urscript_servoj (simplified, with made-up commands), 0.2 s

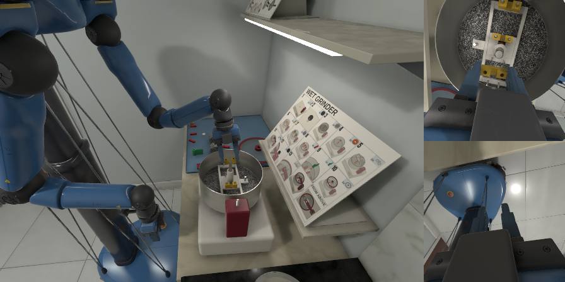R joints 0 -36 115 0 -80 0, 204 -217 38, 0 0 -100, 0 -100 0, 26. L joints -29 21 99 10 -107 -58, 504 -67 262, 11 -25 -96, -99 1 -12, 45. Torso joints 786. Base. Camera 409 -620 758, 4 80 -59, 100 -8 -4
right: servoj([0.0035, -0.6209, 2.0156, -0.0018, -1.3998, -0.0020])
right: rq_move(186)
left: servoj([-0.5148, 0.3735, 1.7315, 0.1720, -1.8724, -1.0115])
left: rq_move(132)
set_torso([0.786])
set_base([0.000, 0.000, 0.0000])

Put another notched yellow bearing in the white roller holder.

right: servoj([0.0026, -0.6211, 2.0159, -0.0014, -1.3997, -0.0012])
left: servoj([-0.5325, 0.4295, 1.5752, 0.1689, -1.8922, -1.0084])
left: rq_move(158)
set_base([0.000, 0.000, 0.0001])
